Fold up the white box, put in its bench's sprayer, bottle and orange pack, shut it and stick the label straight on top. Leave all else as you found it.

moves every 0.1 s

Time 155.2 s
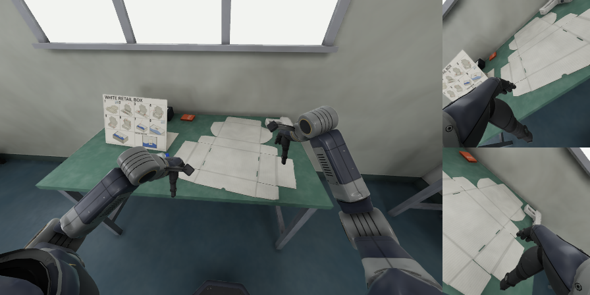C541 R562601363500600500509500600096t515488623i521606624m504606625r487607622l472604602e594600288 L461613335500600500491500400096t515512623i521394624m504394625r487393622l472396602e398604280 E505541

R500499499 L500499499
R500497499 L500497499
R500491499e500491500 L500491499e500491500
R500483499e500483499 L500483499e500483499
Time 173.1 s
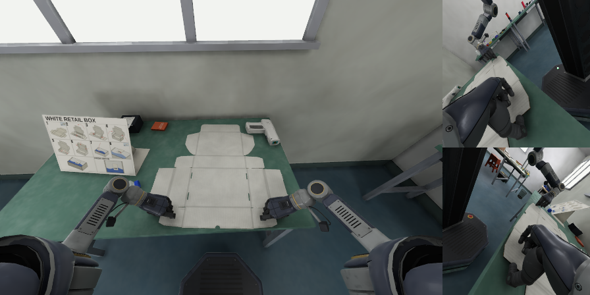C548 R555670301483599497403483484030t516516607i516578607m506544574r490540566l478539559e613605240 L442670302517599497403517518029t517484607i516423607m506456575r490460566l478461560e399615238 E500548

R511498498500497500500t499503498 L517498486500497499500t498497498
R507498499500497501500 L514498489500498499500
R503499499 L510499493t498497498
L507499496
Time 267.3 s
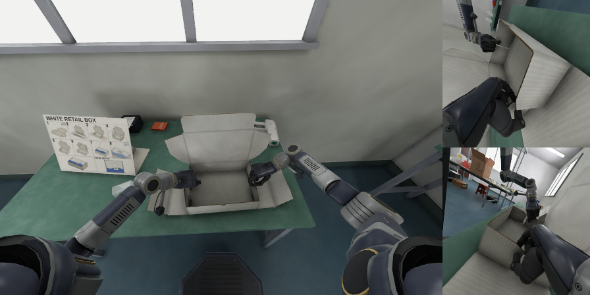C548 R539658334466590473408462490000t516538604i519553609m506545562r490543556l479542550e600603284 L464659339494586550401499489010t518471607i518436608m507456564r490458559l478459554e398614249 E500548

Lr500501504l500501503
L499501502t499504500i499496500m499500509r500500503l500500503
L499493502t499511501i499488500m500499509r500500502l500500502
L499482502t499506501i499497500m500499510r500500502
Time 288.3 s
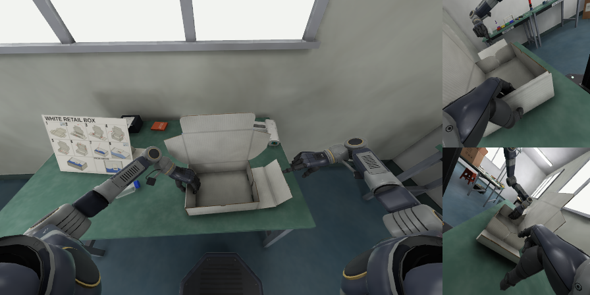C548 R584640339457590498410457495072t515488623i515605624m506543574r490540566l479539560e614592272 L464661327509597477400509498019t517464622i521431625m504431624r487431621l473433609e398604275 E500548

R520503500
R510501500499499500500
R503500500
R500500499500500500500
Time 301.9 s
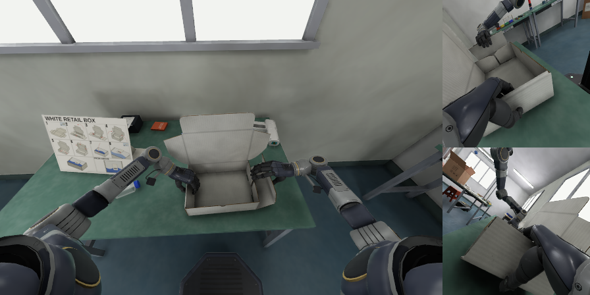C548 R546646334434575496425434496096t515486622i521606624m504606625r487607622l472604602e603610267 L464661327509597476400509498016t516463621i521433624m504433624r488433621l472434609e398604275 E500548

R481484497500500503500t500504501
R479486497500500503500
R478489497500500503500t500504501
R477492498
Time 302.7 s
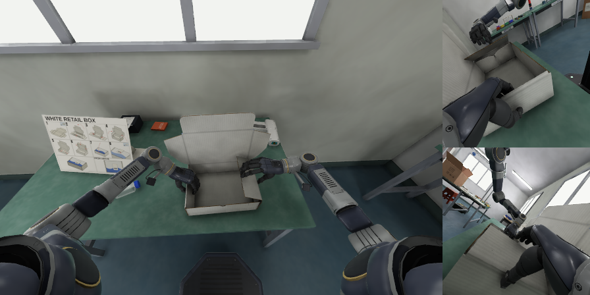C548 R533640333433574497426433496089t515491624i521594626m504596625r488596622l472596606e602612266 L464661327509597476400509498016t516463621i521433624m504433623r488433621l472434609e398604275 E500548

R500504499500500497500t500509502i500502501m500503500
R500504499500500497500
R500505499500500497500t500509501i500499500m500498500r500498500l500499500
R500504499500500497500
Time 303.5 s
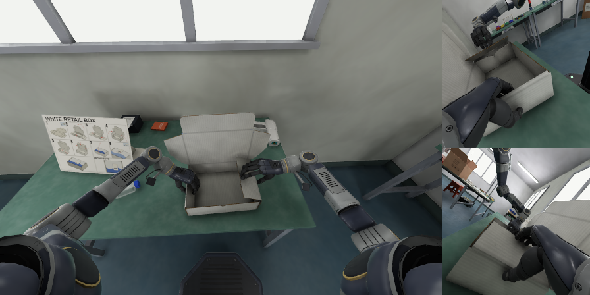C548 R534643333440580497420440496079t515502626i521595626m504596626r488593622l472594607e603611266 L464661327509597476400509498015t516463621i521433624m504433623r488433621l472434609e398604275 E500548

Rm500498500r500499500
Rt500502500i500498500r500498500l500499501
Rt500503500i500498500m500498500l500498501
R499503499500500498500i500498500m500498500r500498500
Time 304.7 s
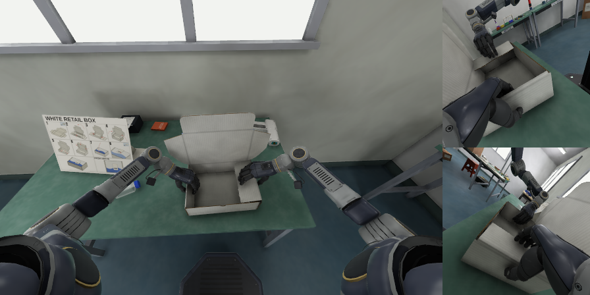C548 R534651333469595498405469495065t515509625i521588626m504589625r488586622l473587609e607605270 L464661327509597476400509498015t516463622i520433625m503434624r488434621l472436609e398604275 E500548

R500508500499500493500t501504500i500496500m500497500r500497500
R500508500498499493500t500504500i500496500m500497500r500497500l500498500
R500508500497499492500t500504500i500496500m500497500r500497500l500497500
R501508500497499493500t500504500i500496500m500496500r500497500l500497500
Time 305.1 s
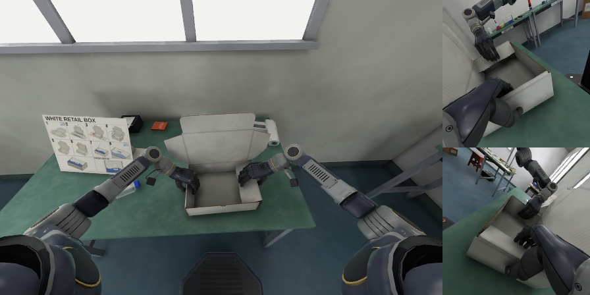C548 R534654333480598494402479495058t515513625i521584626m504586625r488582622l473584609e607603274 L464661327509597476400509498015t516463622i520434625m503434624r488434621l472436609e398604275 E500548

R501507500497499496500t500504500i500495500m500496500r500496500l500497500
R502507500497499498500t500504499i500495500m500496500r500499500l499497500
R503507500497499498500t500504499i500495500m500496500l499496500e498496508
R503507500496500498500t500504499i500495499m500495499r500499500l500496500e498496508
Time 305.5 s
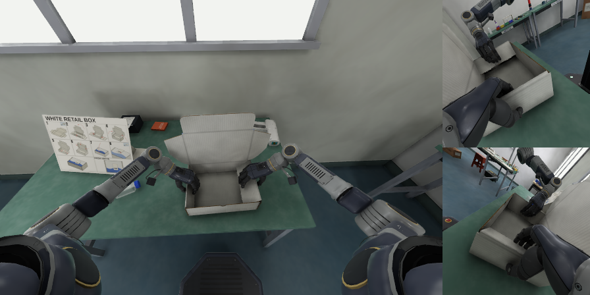C548 R535656334483598490402482494050t515517624i521582626m504584625r488581621l472579609e606601277 L464661327509597476400509498014t516463622i520433625m503434624r488434621l472436609e398604275 E500548

R504507500496500499500m500495500e497498507
R505507500497499499500t500503500i500494500m500495500l500498500
R505506500497499499500t500503500i500494500m500495500l500498500
R505506501496499499500l500498500
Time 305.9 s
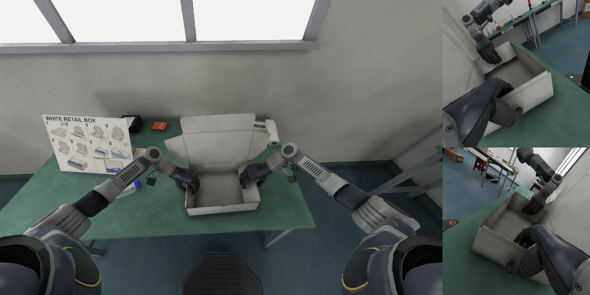C548 R536659334483597484402482494044t515521624i521579626m504581625r488580621l473576609e605601280 L464661327509597476400509498014t516463622i520433625m503434624r488434621l472436609e398604275 E500548

R507507501494499500500
R507507500493499501500t500503500i500494500m500495500r500499500l500497500
R507507497494499499500i500494499m500495499l500501500
R506507496496498497500t500505499i500493499m501495499l499500500
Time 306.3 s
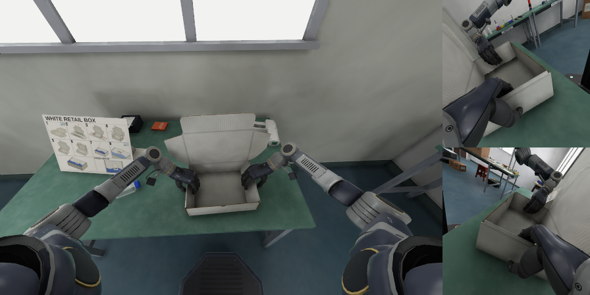C548 R538661334483596476402482494039t515524624i521577625m503578625r488579621l473577609e603601283 L464661327509597476400509498014t516463622i520433625m503434624r488434621l472436609e398604275 E500548

R504505496498496495500t500505499i500492499m501494499r500499500
R503504496500494493500t500506499
R503504497500493493500t500505499i500492499r500499500l500499500
R504504497500494494500t501504499i500492499m500495500r500499500
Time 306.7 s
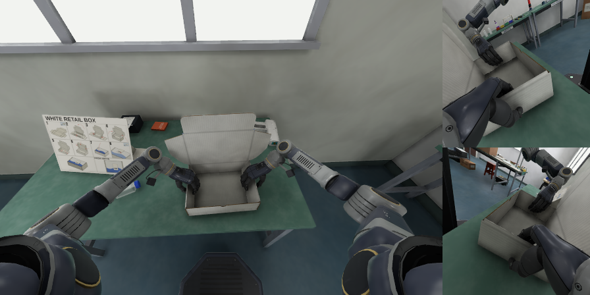C548 R539661334492597475402489487031t515530622i521576625m504576624r488578621l472576609e601598286 L464661327509597476400509499014t516462622i520433625m503434624r488434621l472436609e398604275 E500548

R504504497500496496500t501504499i500491499r500498500
Rt500504499i500491499m501495500l500499500 Lt498481492m501509497r499502500l501500500
R505504496t500504499i500491499
Rt500504499i500490498r500498500
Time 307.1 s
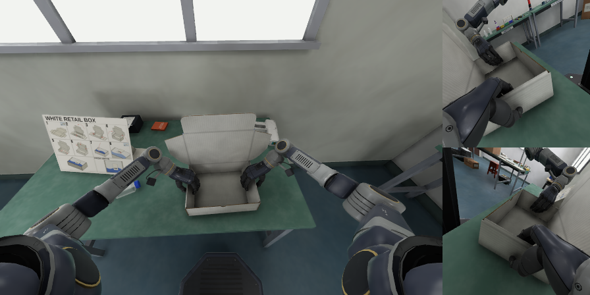C548 R539661333494597475402490485026t516533622i521574625m504574624r488577621l472575609e601598288 L464661327509597476400509499014t516462622i520433625m503434624r487434621l473436609e398604275 E500548

Rt500504499m500495500l500499500 Lr500503499l500502499
Rt500505498i500489498r500498500
Rt500506498r500498500
Rt501507498i500489498m501495499r500498500l500499500
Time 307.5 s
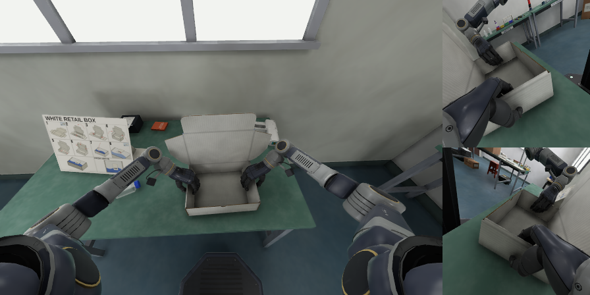C548 R539661333494597475402490485024t516534621i521574625m503574624r488574621l472574609e601598288 L464661327509597476400509499014t516462622i520434625m503434624r487434621l473437609e398604275 E500548

Rt501507498i500488498r500498500
Rt501508497m501494499r500497500l500499500
Rt501512496i500484497m501491499l500499500
Rt501513496i500483497r500497500
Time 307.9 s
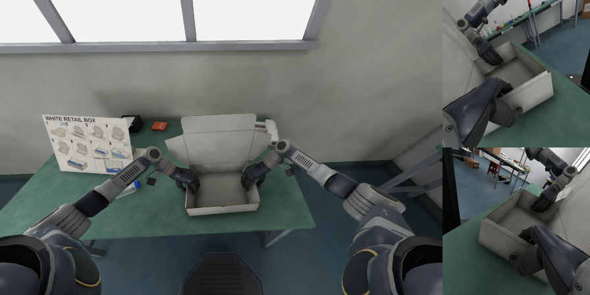C548 R539661333494597475402490485022t516535621i521572625m504572624r488572621l473573609e601598288 L464661327509597476400509499013t516462621i520434625m503434624r487434621l473437609e398604275 E500548

Rt501514495m501491499l500499500
Rt501515494i499484496r500497499l500499500
Rt501516494i499483496r500497499
Rt501517493i500483495m500491498l500498500
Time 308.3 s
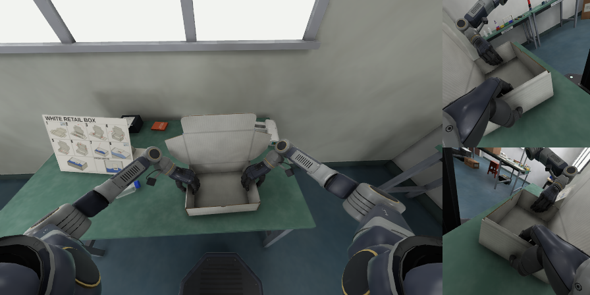C548 R539661333494597475402490485021t516536621i520571625m504571625r488571621l473572609e601598288 L464661327509597476400509499013t516462621i520434625m503434624r487434621l473437609e398604275 E500548

Rt502518493i500482495
R503504497t502519492r500497500 L499504498t498487496i501515496m501508498r500502500l499500500
R500505495500501498500 L500505496500498501500t497493498i501512497m501506498r500501500
R498506493500502497500l500498500 L501507494500497502500t497496499i501509498m500505499
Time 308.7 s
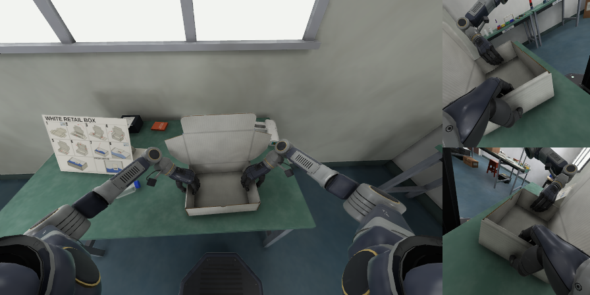C548 R538662333495597476401492486020t516535621i521570625m503570624r488570621l473571609e601598287 L464661327509597477400508496014t515464622i521435625m504434624r487434621l472436609e398604274 E500548

R496507492500502497500 L502508492499498503500t498498500i500506499m500503499
R496509492499501496500t501511496i500492498m501496499l500499500 L502510491499499503500i500503499m500502499
R498511492499500496500t501502499i500501500m500501500r500501500l500501500 L500512492499500504500t501498500i500499500m501500500r500499500
R499513493500499496500t501501500i500504501m500503501r500503500l500503500 L499514492499501504500t501499500i500497501m500498501r500498500l500498500
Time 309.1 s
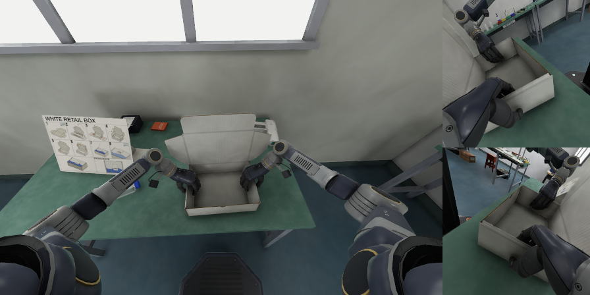C548 R538662333499597477401496489022t515532621i521569624m503569623r488570621l473570609e601598287 L465662326505597478400504494016t514465622i521434624m504434623r487434621l472436609e397604274 E500548

R501515493500499495500t501501500i500504501m500504501r500504500l500504500 L498516493498501504500t501501500i500496501m500497501r500497500l500497500
R502516493499499495500e498500504 L497515494498500505500t501503500i500496500m500496501r500496500l500496500
R502514495499499495500 L496513496499500505500t501503500i500496500m500496501r500496500l500496500
R503513496500499495500t501499500i500504500m500504502r500503500l500503500 L495511497499500505500t501509501i500494500m500493501r500494500l499492500
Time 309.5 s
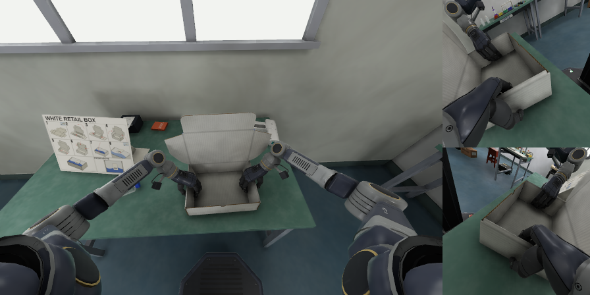C548 R538664332504597477401502488025t515531622i520572625m503571622r488573621l473573609e601596289 L464665326500598478400499494024t515469622i521429625m504430623r487429621l471431609e398604275 E500548

R503514496500499496500t501498500m500505502 L495512497498500504500t500510501i500494500m501492501r500494500l501491500
R503514497499500496500t501498500i500504500m500506503 L495513497497500504500t500509501i500494500m501493502r500497500
R504515497498500496500r500499500 L495514497t500506501i500498500m501495502
R504515497m499502502 L496515497496500503500m500499501
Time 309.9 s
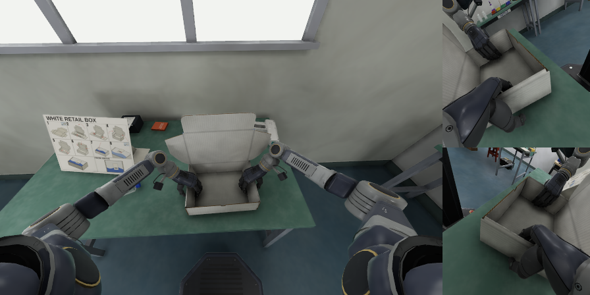C547 R538666334508598481401506487033t516530622i521577625m503577625r488576621l472576609e601596290 L464665327496598480400495494042t515479624i521423625m505421626r487424621l472423609e398604277 E500548

Rt500501500m500499500 Li500502500m499503500r500501501
Ri500499500 Li500502500m499504499
Rm499498500 Li500502500m500504499
R504512496t499494503i500501501m500496501r500501500l501496500 L495512496494500500500t500496500i500504500m500505500l501505500
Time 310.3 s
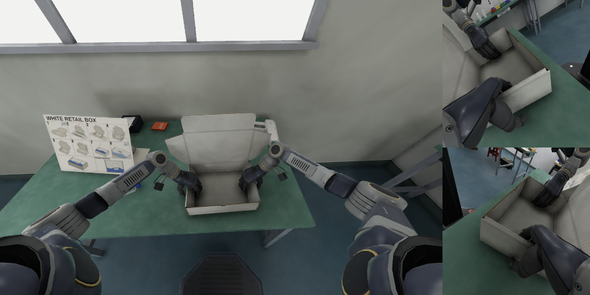C547 R538666334508598481401505487032t516530622i521577625m503577625r488575621l472575609e601596290 L464666327496598481400494494040t515480624i521425625m504425625r487425622l471424609e398604277 E500548

R505509496495500499500 L495509496494500499500i500504500r500499500
R506506497495500500500i500501500m501496500 L495505496494500498500t500501500i500499500m501500500r500501500
R507503497495501501500t500504499i500496499m501499499l501501500 L495502496t500494499i500503500m500501499r500502499
R507500497496501502500t501516495i500490498m501495498r500498500 L495499496495499497500t501484496i500509498m500504498r500503499
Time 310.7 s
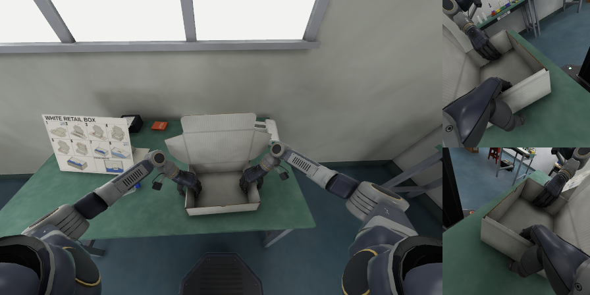C548 R539665332507598479401504487036t515527624i521577625m504578626r488577621l472573609e602596288 L464664325498598479400496495035t515475624i521426625m504425625r487426622l472428609e398604275 E500548

R508497497496501503500t502526491i500484497m501492497r500497500l501500500 L495497497496499496500t502473491i500516496m500509497r500504499
R508496497496501504500t502520493 L495496498497499496500t502481494i500513497m500507498e498498497
R507497499497502505500t502521491i500482496m500490497r500495499l501499500 L494497498498499496500t502485494i499514496m500507498r500504500
R505498499498502505500 L494498499499498495500t501486494i499515496r500503500
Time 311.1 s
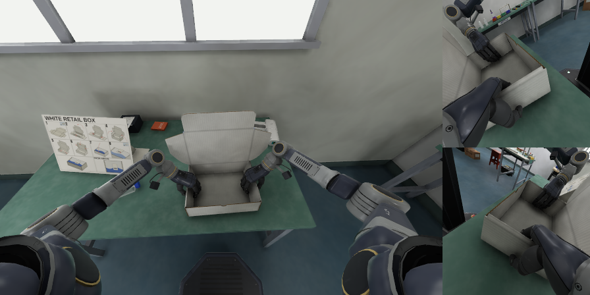C548 R539663331503597477401500485022t517537621i521574625m504574625r488574621l472572609e602596287 L464663324502597477400501497016t517460620i521430625m504429624r487430621l472428609e397604274 E500548

R505499499498503506500t502522491i499481496m500489498l500499500 L494498500499497495500t501482493i499519495m500511498r500503500l501501500
R505499500498503507500r500497500 L494499501500497495500r500504499l501505500
R505499500499503507500t501523490i499481495m501489497l500499500 L494499501500497494500t501481492i500518495l501506500
R504498501499503506500t501524489i499480494m501489496r500497500l501498500 L494499501500497494500t501479491i500519495m501510497r500503500l501506500
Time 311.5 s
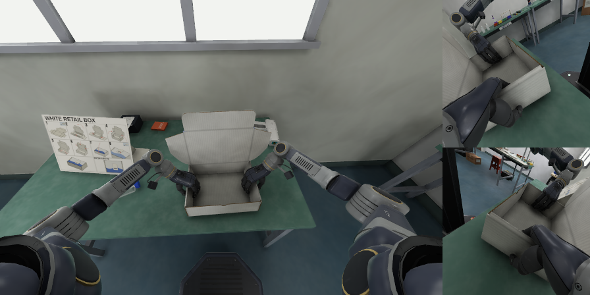C548 R539663331499597476401495484020t517538621i521572625m504572626r487572621l472571609e602597286 L464663324505597476400505498012t517460620i521433625m504433625r487433621l472434609e397604273 E500548

R503498502499503505500 L495498502500497495500
R502498504499502504500r500497500l501498500 L496498504500498496500t501478490i499519494r500503500l500502500
R502497505499502504500l501498500 L496498505500499497500r500503499
R501498503499502504500 L497498504
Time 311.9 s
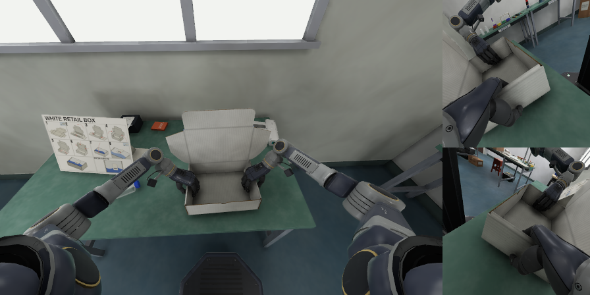C548 R539662332500597475402495482019t517538621i520572625m504572625r487570622l472569610e601597288 L464662325506597476400506500010t518459621i522434626m504434625r487435621l471437609e398604275 E500548

R501498501500502504500m500490497r501497499l501498499
R501498500
hold
hold
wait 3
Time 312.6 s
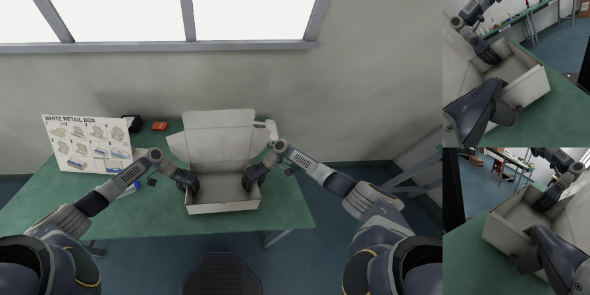C548 R539662332499597475402494482019t517538621i520572625m504571626r488570621l472567609e600597288 L464662326506597476400506500010t518460621i522434626m504435625r487436621l471437609e398604275 E500548

hold
hold
R501503500t499524489r500498500 L497504500
R501507499t499521491i500482495e499503498 L497507500t499484493i499514496m500506498
R500506497500504502500t498517493i500484496m500492497 L499506498500497499500t500494498i499505499m500502499r500501500
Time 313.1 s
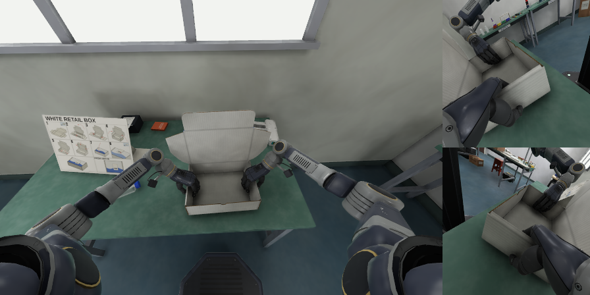C548 R539664333499597477402495482019t517537622i520571625m504571626r488569622l473567609e600597289 L464664326506597477400506500011t517460621i522434626m504435625r487436621l471437609e398605276 E500548

R498505496499505500500t498515495i500487497m500494498 L500505497500496500500t500501500i500499500m500499500r500499500l500499500
R496505494498505500500t498513496i500488497r500499500 L500504496499495500500
R495504493498505500500t499510497i500492498m501497498 L500504495498495501500t501498499
R497504494497504499500t500505499i500498500m500499500 L499504495498497502500t501498499i500500499m500500499r500499500l500498500
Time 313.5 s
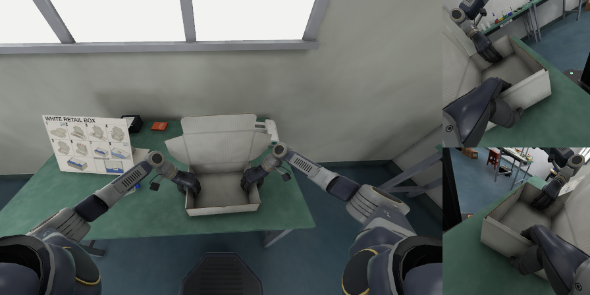C548 R538665331501598479401499487021t514534623i520569625m504570625r488569622l473567609e602597286 L464665325504598478400503496017t516465622i522432626m504433626r487434621l471435609e398605273 E500548

R498505495497501499500t502502499i500502500m500502500r500501500l500501500 L497505496498499502500t501505500i500494500m500494500r500494500l500492500
R500506495497500498500t502500499i500504500m500503500r500503500l500502500 L496506497497499502500t501510502i500493500m500493500r500492500l500491500
R501508496497500498500t502499499i500504500m500504500r500504500l500504500 L496507497497499503500t500514503m500493500r501492500l501493500
R501509496498500497500i500504500m500503500l500504500 L495508498497500504500t499509502i499499500r501494501
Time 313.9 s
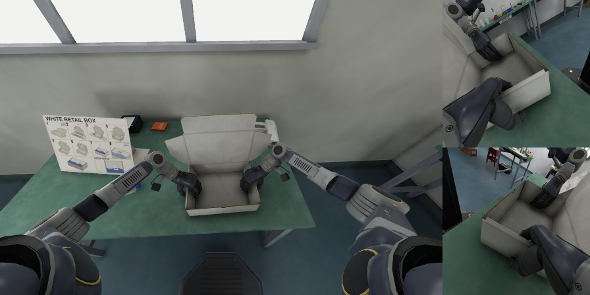C548 R538665332504598479401501488027t515532622i520574625m504574626r488573622l472570609e602597287 L464665325500598479400499495035t516476624i522425626m504425625r487425621l471427609e398605274 E500548

R502510496498500497500t501495500i500504500m500505500r500505500l500506500 L495510498497500504500t499507501i499498500m500495500l502496500
R502511496497500497500t500490501r500505500l500506500 L495511498m500498500r500501500l501497500
R502512496496500497500t500490502i501500500 L495512497497500503500m500502500
R502514496496500497500t500493502i501498500m501500500 L495514497496500503500t499501500
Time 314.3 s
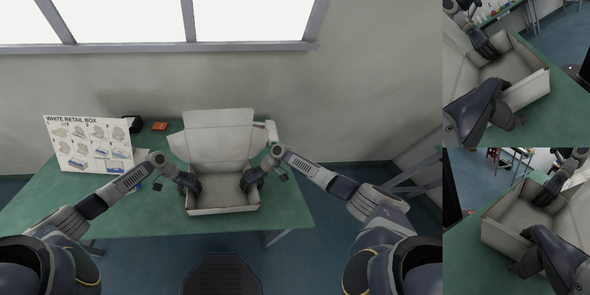C547 R539666333507598480401504489040t515522624i521577626m504578625r488578622l471576609e602597288 L464666326496598480400495496042t516480625i521424626m504424625r488424621l472424609e398604276 E500548

R503515496496500496500t500496501m500499500r500498500 L495514497495499503500
R503515496i500497500m500497500 L495514497m500502500
Rt500504500i500499500m500495500r500496500l501495501 Lt500495500i500505500m500501500r500504500l501505500
Rm500488500r500495500l501494501 Li500506500
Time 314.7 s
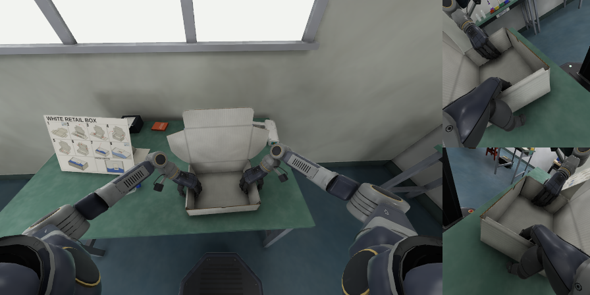C547 R539666333508598481401506489039t515522624i521575626m504576625r488575622l471573609e602597289 L464666326495598481400494495038t515478625i521426626m504425625r488427621l471427609e398604276 E500548

Rr500495500 Lt500495500i500506500r500504500l501505500
Rt499504500m500501500r500495500l501497500 Lt500499500i500502500m500501500r500499500
R504514496t500502500i500497500m500499500r500496500l501500500 Lt500492498i500505499m500503499r500501500
Rt501512497i499492499m500497499r500498499 Lt502481494i500511497m500506498r500502500
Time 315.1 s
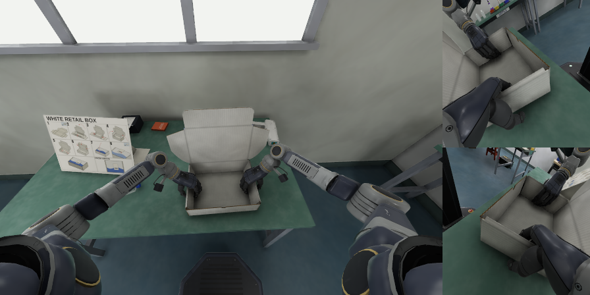C547 R539666333508598482401506489032t515526624i521573626m504573625r488571622l471569610e602597288 L464666326495598481400494495028t515471624i521429626m504427625r488428621l472430609e397604276 E500548

Rt502523492i499486497m500493498r500496499 Lt503471489i499517495m500508498r500504499
Rt503529488i499484495m500491497r500495499 Li499515495r500504499
Rt502519492i500488496m500494498 Lt501486495i500512497m500506499l501504500
Rt501516494i500490497m500494499r500498500l502497500 Lt500494499i500506499m500502500r500501500l501505500
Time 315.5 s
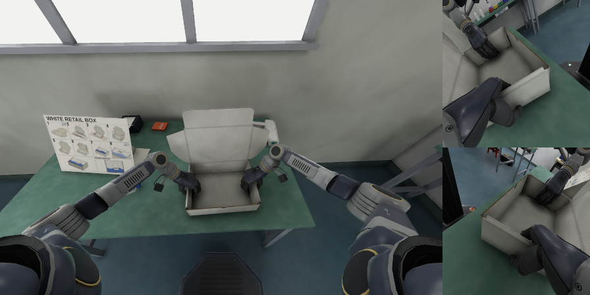C547 R539666333510598483401508488014t516537621i521566624m504567623r488567621l471570610e602596289 L463666326494598482400493496007t517459620i521438624m504435623r488432620l471432609e398604276 E500548

Rt501513496i500492499m500496500r500498500 Lt500497500i500504500
Rt501511497i500493499r500499500l502497500 Lt500501501i500502500m500498502r500499501
Rt500508498i500495499m500498500 Lt499501501m500499501l501501500
Rt500503499i500498499m500499500 Lt499503502i500502500l501503500
R503512496t500505499i500497499 Lt499500500i500503499m500501500
